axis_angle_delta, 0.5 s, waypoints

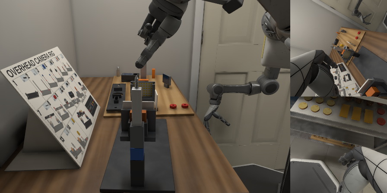R 300 -20 556, -62 1 -78, 73 36 -58, 104, tips 9 -10 133, 25 112 135, 7 113 135, -11 113 131. L 271 804 1094, 45 20 -87, -47 88 -5, 70, tips 9 8 133, 17 -108 136, 6 -47 84, -11 -44 71. Base. Camera 7 1220 1177, 51 -79 -33, -84 -54 0

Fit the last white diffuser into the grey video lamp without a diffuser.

right position: 0.0 0.0 0.0; thumb: 0.0 0.0 0.0; index: 0.0 0.0 0.0; ring: 0.0 0.0 0.0
left position: 0.4 -2.4 -0.7; rotation: -0.29 0.79 0.54 0.9; gripper: 6.8; thumb: 0.0 -0.2 0.0; index: 0.0 -0.3 -0.1; middle: 0.0 0.0 -0.4; ring: 0.0 0.0 0.0
base: 0.0 0.0 0.0
